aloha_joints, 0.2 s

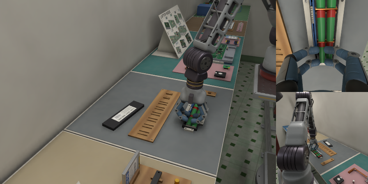R joints -54 41 110 0 29 -127, 594 425 21, 0 0 -100, -100 -1 0, 9, tips 19 -13 130, 18 12 131, -18 13 131, -18 -13 131. Torso joints 408. Base. Camera 459 1222 583, 36 -80 -49, -91 -41 0
[-0.938, 0.712, 1.918, -0.001, 0.510, -2.213, 0.07, 0.019, -0.013, 0.130, 0.018, 0.012, 0.131, -0.018, 0.013, 0.131, -0.018, -0.013, 0.131, 0.408, 0.000, 0.000, 0.000]

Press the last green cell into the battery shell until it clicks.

[-0.938, 0.713, 1.918, -0.001, 0.510, -2.212, 0.02, 0.019, -0.010, 0.131, 0.018, 0.007, 0.131, -0.018, 0.008, 0.131, -0.018, -0.008, 0.131, 0.408, 0.000, 0.000, 0.000]
